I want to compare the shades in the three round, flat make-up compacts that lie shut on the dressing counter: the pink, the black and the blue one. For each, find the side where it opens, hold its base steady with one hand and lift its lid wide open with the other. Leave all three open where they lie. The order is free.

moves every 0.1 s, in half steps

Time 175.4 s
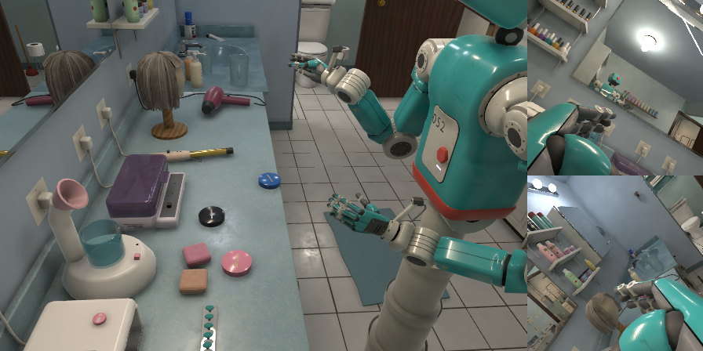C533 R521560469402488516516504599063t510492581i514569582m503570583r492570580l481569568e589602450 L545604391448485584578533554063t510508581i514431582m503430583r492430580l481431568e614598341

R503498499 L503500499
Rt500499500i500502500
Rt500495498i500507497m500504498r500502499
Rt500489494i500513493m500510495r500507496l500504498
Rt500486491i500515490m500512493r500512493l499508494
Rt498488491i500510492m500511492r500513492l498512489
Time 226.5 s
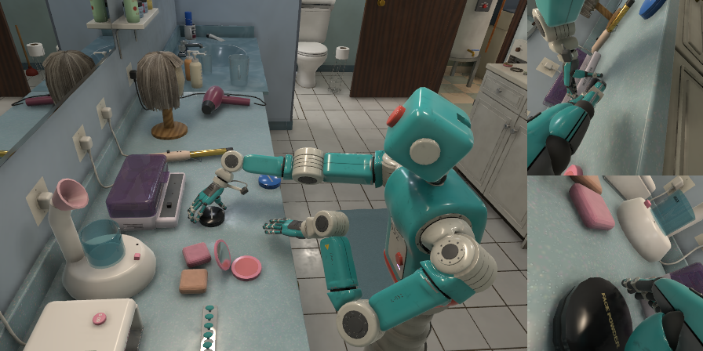C533 R469660442493600494424491436063t510480574i514581576m503582576r492582573l481578560e536622449 L521659417483598512578521441018t537431549i517405564m503401570r488404564l474419557e554654357

R510498497i500502498
Ri500502498
Ri500503497
Ri500503497
Ri500502498
Rt500505503i500484506m500495503r500495504l500495504
hold
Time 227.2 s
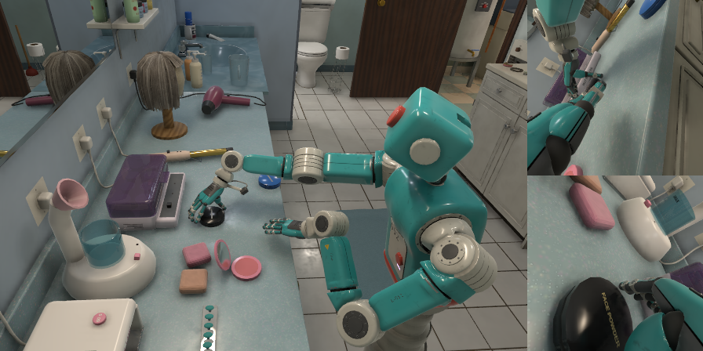C533 R469660442493600494424491436063t510483576i513572581m503579577r492580575l482575563e536622449 L521659417483598512578521441018t537431549i517405564m503401570r488404564l474419557e554654357

Rm500495503r500494504l500496503
Rt500500501i501501500m500495503r500493504l500492505
Rt500498499m500496503r500493503
Rm500495503r500493502
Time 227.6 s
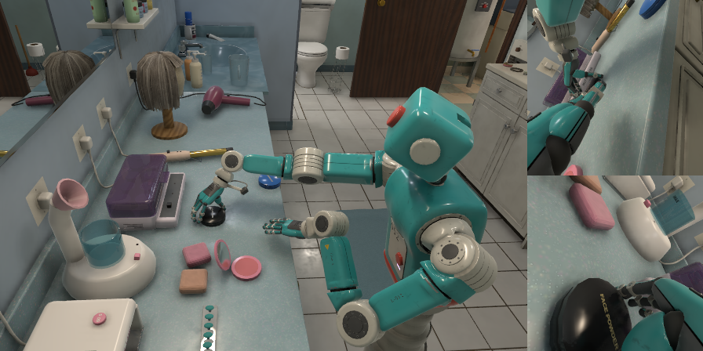C533 R469660443493600494424491436063t509482576i514569582m503573581r492571580l482565570e536622449 L521659417483598512578521441018t537431549i517405564m503401570r488404564l474419557e554654357

Rm500495502r500494501l500495502
Rm500494501r500495500
Rm500495500r500495500l500495502
Rm500495500r500495500l500496500
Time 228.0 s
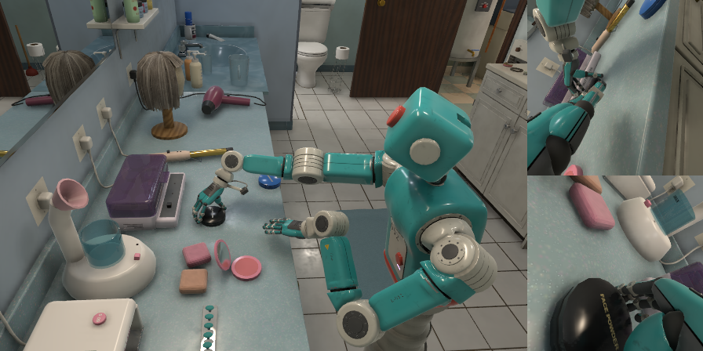C533 R469660442493600494424491436063t510481575i514570582m503566582r492564580l482558572e536622449 L521659417483598512578521441018t537431549i517405564m503401570r488404564l474419557e554654357

Rm500495500r500494500l500496500
Rt501500499m500495500r500495500l500497500
Rt501499499m500495500r500495500l499496500
Rt500498499m500495500r500495500
Rt500502501i500498501m500499500r500502500l500507499
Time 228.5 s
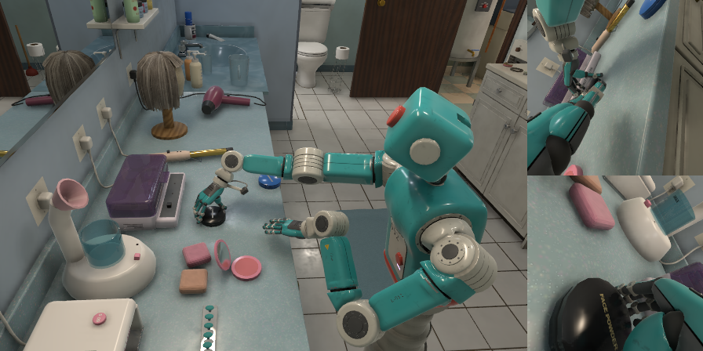C533 R469660442493600494424491436063t510479573i514570582m503561583r492558580l482552572e536622449 L521659417483598512578521441018t537431549i517405564m503401570r488404564l474419557e554654357

Rt500508504i499494502m500498500l500510499
Rt500513506i499491502m500497500
Rt500510505i500494501m500496500
Rt501504502i500499500
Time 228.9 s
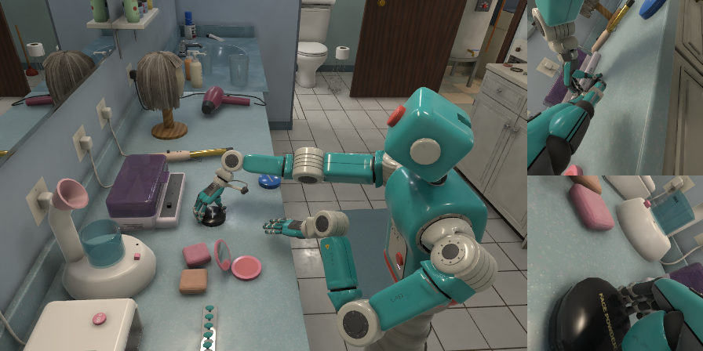C533 R469660443493600494424491436063t509481574i514566583m503561583r492560580l482562571e536622449 L521659417483598512578521441018t537431549i517405564m503401570r488404564l474419557e554654357

Rt501503502
Ri500499501
Rt499506502i500494501m500493499r500497500l500497501
Rt499507503i500493501l500496501
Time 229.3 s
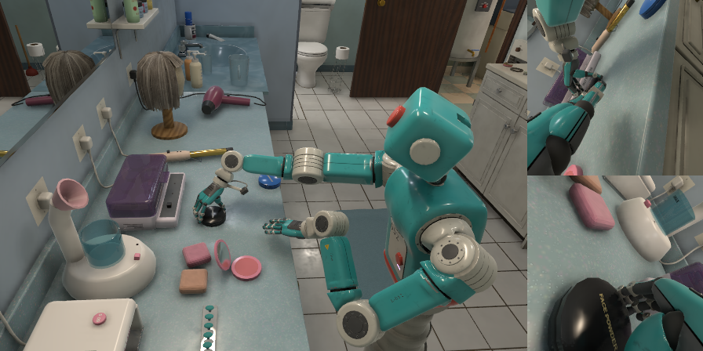C533 R469660442493600494424491436063t510485576i514564583m503560582r492559580l482560572e536622449 L521659417483598512578521441018t537431549i517405564m503401570r488404564l474419557e554654357

Rt499507504i500492501m500492500r500497500
Rt499508504m500491500
Ri500492501
R510498497500504500500m500490499
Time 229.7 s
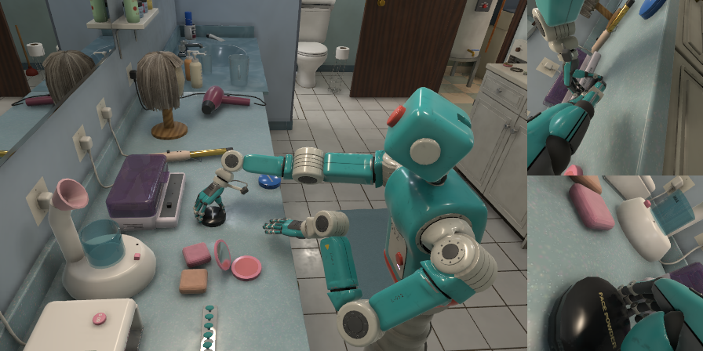C533 R469660443493600494424491436063t510486579i514564583m502560583r492557580l482558572e536622449 L521659417483598512578521441018t537431549i517405564m503401570r488404564l474419557e554654357

R519498497500510500500
R530498495500514500500
R538500492500514500500t498505501i500490501
R534500490499514502500
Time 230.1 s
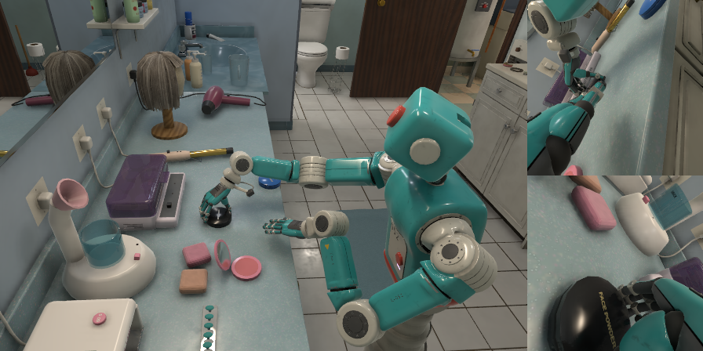C533 R474660442493600495418492443063t510487579i514564583m502560583r492557580l482558572e542633458 L521659417483598512578521441018t537431549i517405564m503401570r488404564l474419557e554654357

R541498491499520502500e534528540
R556498490500530500500
R565500488500534500500 L496514505504500506500
R564498485500532500500 L482538512511500515500
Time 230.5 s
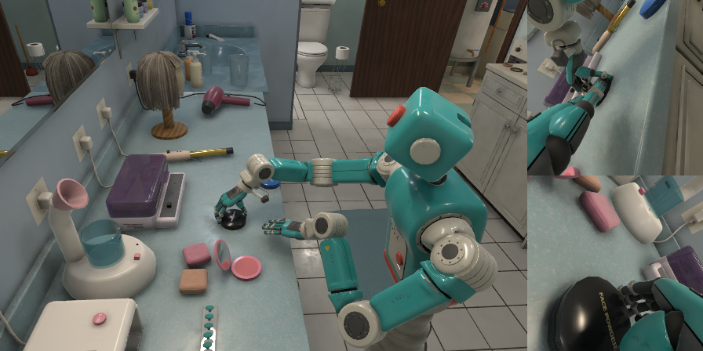C533 R485660440492600497408491462063t509487578i514563583m502559583r492557580l482558572e551639467 L520661418480597514578524442018t537431549i517405564m503401570r488404564l474419557e555655357

R546498488500524500500 L470548520512500518500
R522498494 L466542525509500515500
L475526520506500507500
L488510508503500503500
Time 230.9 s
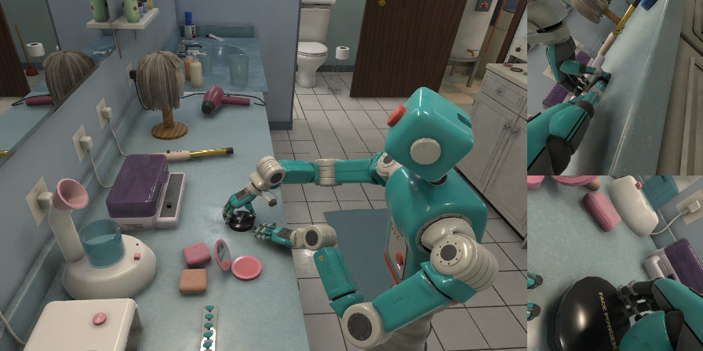C533 R489660439492600497405491469063t509487578i514563583m502559583r492557580l482558572e554641470 L514668423473594520575534444018t537431549i517405564m503401570r488404564l474419557e558658358

hold
Rt500506502i499491501
hold
hold
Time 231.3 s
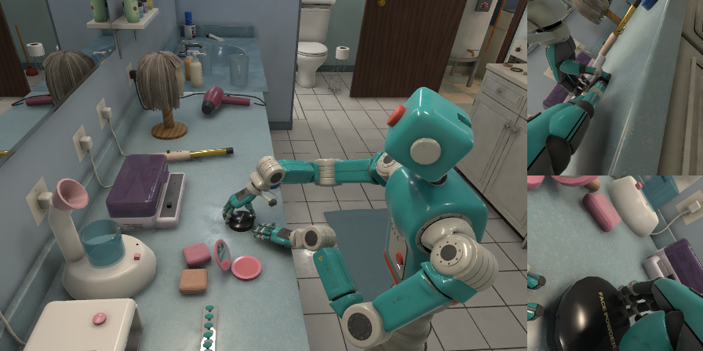C533 R489660439492600497405491469063t510487579i514563583m502559583r492557580l482558572e554641470 L514668423472594520575535444018t537431549i517405564m503401570r488404564l474419557e558658358

hold
R502500496
R502498494 L502498496
hold
hold
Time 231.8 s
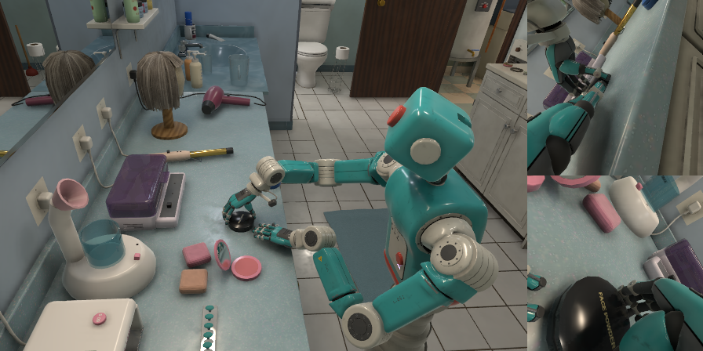C533 R489660439492600497405492469063t510487579i514563583m502559583r492557580l482558572e554641470 L513668423472594520575534444018t537431549i517405564m503401570r488404564l474419557e558658358

hold
R503500499 L500498500
L497498501
L494498504
Rt498506501i500490501m501491499 L491498507
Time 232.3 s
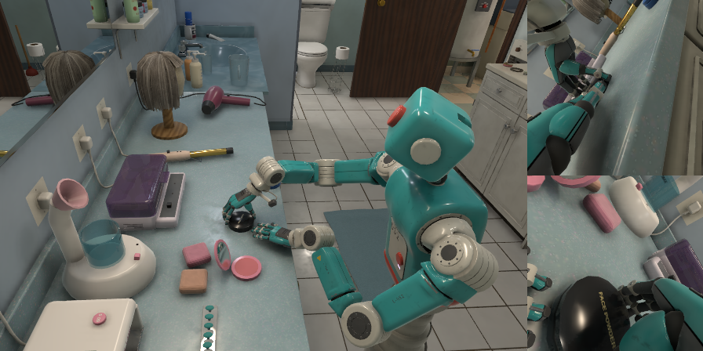C533 R489660439492600497405491469063t510487579i514563583m502559583r492557580l482558572e554641470 L512668423472594520575534444018t537431549i517405564m503401570r488404564l474419557e557657359

L493500508
L496500505
L497502501m499497496
R503498497 L498506499
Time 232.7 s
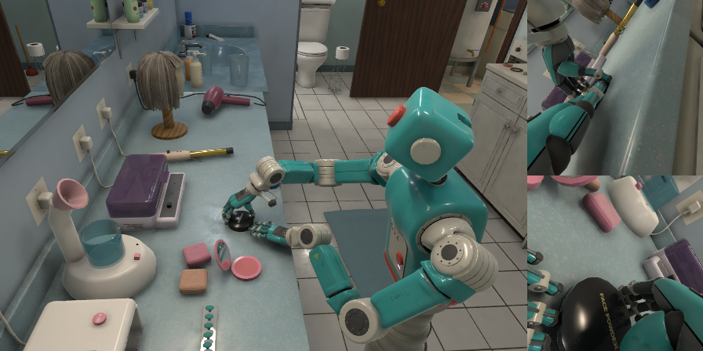C533 R489660439492600497405491469063t508488578i514564583m502560583r492557580l482558572e554641470 L511668424472594521575535444018t537431549i517405564m504401571r488404564l474419557e557657360

L501508498m498497495
L501508498m498497495
L501508498
Rt502505502 L501508498m497498497
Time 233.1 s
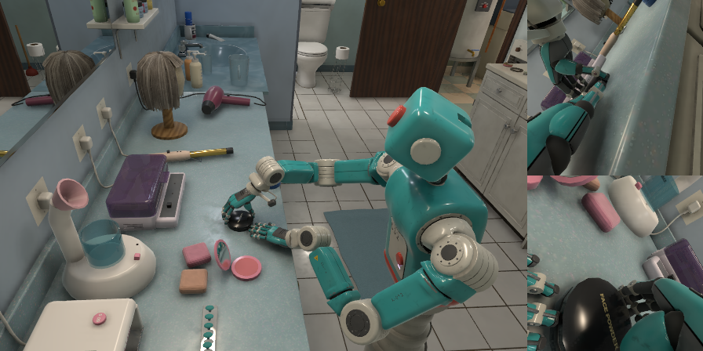C533 R488660439492600497405491469063t507488578i513564583m502560583r492557580l482558572e554641470 L511669424471593521575536444019t537431549i517405564m504399568r488404564l474419557e557657360

L500504500m497501500
L500500500m497500498
Rt503506502m501489499 L500498500m497502500
Lm497500497
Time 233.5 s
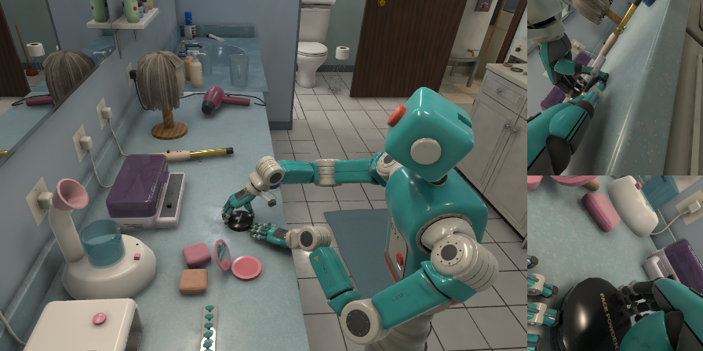C533 R488660439492600497405491469063t507488579i513564583m502561583r492557580l482558572e554641470 L511670424471593521575536444020t537431549i517405564m503398567r488404564l474419557e557657360

Lm497500497
Lm497498495
Lm497499499
L498500499
